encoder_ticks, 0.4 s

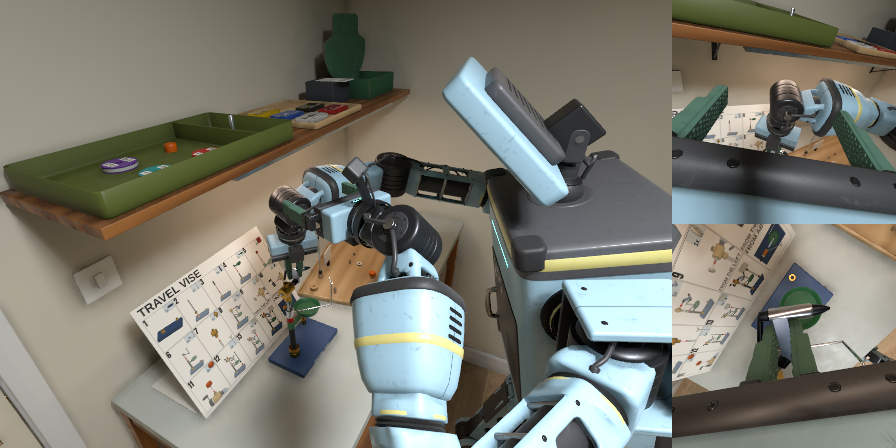R joints 112 5 -95 61 -90 95 112, 573 -49 241, 10 -16 -98, -84 -54 0, 14. L joints 95 52 -46 132 56 -53 -133, 450 105 526, 73 -67 -7, -68 -74 1, 110. Torso joints 495. Base. Camera 294 649 782, 20 -85 -48, -98 -21 -4
3325,2109,965,2743,1028,3126,3325,14,3128,2640,1520,3555,2686,1446,537,110,495,0,0,2048

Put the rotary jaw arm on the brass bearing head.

3322,2078,965,2704,1025,3124,3323,0,3127,2641,1520,3554,2687,1448,536,110,495,0,0,2048
